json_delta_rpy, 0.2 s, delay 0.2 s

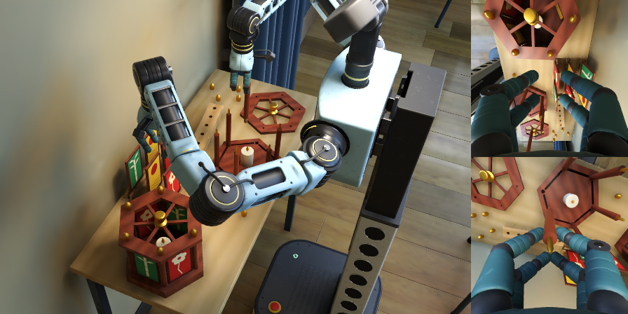R 379 -63 279, 1 0 -100, -30 95 0, 10, tips 19 -13 131, 19 14 131, -19 7 128, -19 -5 128. L 444 300 340, 0 0 -100, 100 0 0, 27, tips 18 22 131, 19 -22 131, -19 -21 131, -19 22 131. Base. Camera -65 1085 1285, 25 -64 -73, -92 -39 2

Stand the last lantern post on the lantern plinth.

{"right": {"position": {"x": -3.8, "y": -3.8, "z": -26.3}, "rotation": {"roll": 0.3, "pitch": -0.2, "yaw": 0.8}, "grip": 0.00}, "left": {"grip": 0.25}}
